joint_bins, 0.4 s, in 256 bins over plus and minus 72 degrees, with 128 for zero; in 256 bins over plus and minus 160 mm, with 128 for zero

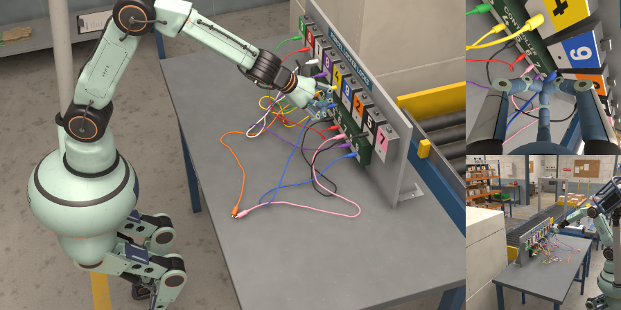R joints 21 16 100 54 18 -3, 612 -172 1040, 70 -3 -71, 32 -87 36, 0, tips 0 -8 133, 5 3 130, -8 6 134. Torso joints 218. Base. Camera 71 -1322 2088, 16 70 -70, 96 -28 -6

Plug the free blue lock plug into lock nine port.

127 131 124 128 129 128 0 128 128 128 128 128 128 128 128 128 128 128 128 128
